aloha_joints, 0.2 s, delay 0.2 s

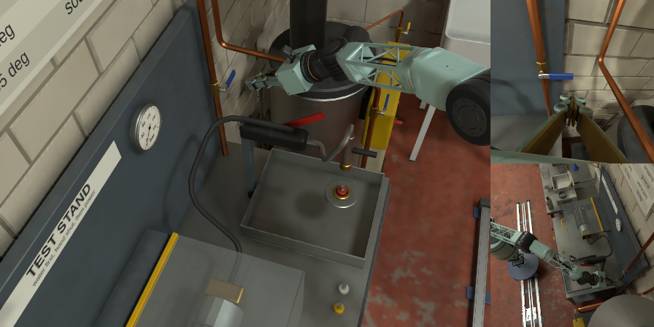R joints 40 67 53 70 25 94, 1096 -732 297, 80 -16 -58, -20 -98 0, 0. Torso joints 279. Camera 662 314 1337, 26 -56 -79, -94 -34 -7
[0.706, 1.171, 0.924, 1.224, 0.438, 1.642, 0.00, 0.279]

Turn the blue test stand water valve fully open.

[0.679, 1.258, 0.745, 1.092, 0.442, 1.812, 0.00, 0.279]
